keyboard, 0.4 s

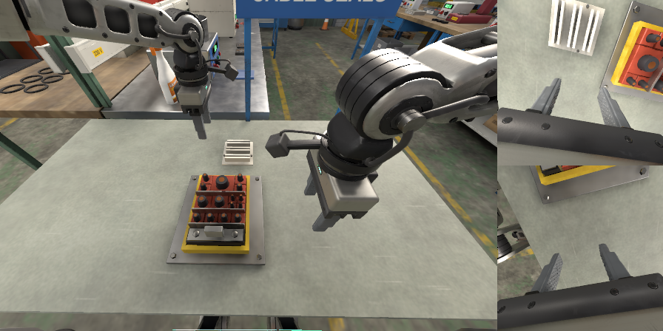R 120 285 151, 0 100 1, 1 -1 100, 60. L -120 286 392, 0 100 0, -1 0 -100, 60. Base. Head 0 49. Camera 420, 0 75 66, 100 0 0

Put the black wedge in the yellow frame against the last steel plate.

esc
